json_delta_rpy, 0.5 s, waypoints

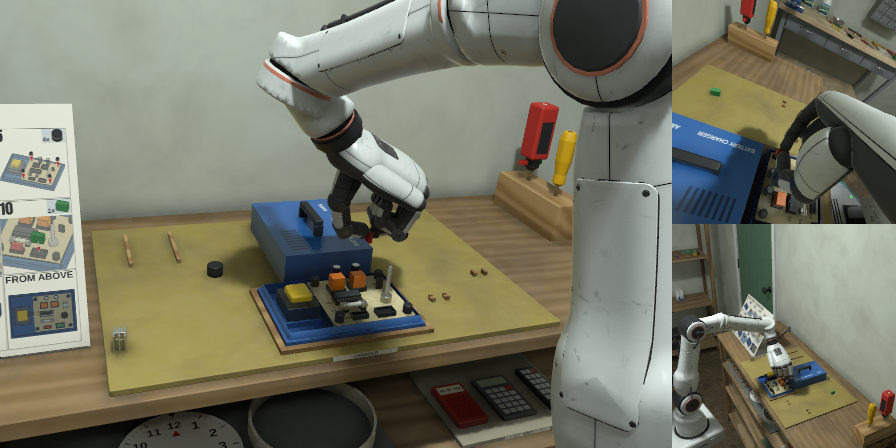R 566 -134 912, 20 -6 -98, -32 -95 -1, 0, tips 25 54 154, 27 78 156, 9 64 89, -14 60 80, -31 59 72. Base. Camera -108 389 1310, 75 -52 -41, -53 -84 9

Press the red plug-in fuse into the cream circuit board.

{"arm": {"position": {"x": -35.5, "y": 28.3, "z": -1.9}, "rotation": {"roll": 0.2, "pitch": 0.6, "yaw": -31.0}, "thumb": {"thumb_x": 0.4, "thumb_y": 3.7, "thumb_z": -1.3}, "index": {"index_x": 0.8, "index_y": -4.7, "index_z": -2.2}, "middle": {"middle_x": 0.0, "middle_y": 0.1, "middle_z": 0.0}, "ring": {"ring_x": -0.2, "ring_y": 0.3, "ring_z": -0.2}, "little": {"little_x": 0.5, "little_y": 0.0, "little_z": -0.1}}}
